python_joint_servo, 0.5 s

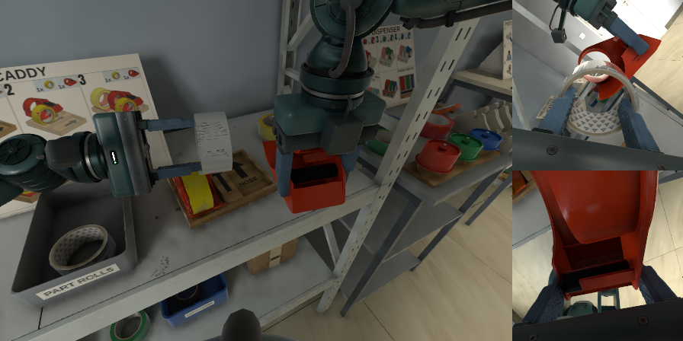R joints 142 29 -119 115 -48 75 58, 349 -95 194, -1 0 -100, 18 -98 0, 75. L joints 57 65 -57 125 146 -25 50, 405 66 222, 20 -98 -2, -41 -6 -91, 53. Torso joints 367. Base. Head -3 40. Camera 114 -4 414, 76 -4 -64, -5 -100 0
right.servo_j([2.476, 0.505, -2.069, 2.010, -0.841, 1.310, 1.018])
right.gripper.move(0.075)
left.servo_j([0.996, 1.132, -1.000, 2.183, 2.551, -0.443, 0.873])
left.gripper.move(0.053)
torso.move(0.367)
base.move(0.000, 0.000, 0.000)
head.move(-0.051, 0.700)

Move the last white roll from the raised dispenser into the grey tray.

right.servo_j([2.477, 0.504, -2.069, 2.010, -0.841, 1.310, 1.018])
right.gripper.move(0.060)
left.servo_j([1.232, 1.302, -1.074, 2.082, 2.282, -0.847, 1.208])
left.gripper.move(0.062)
head.move(-0.049, 0.699)
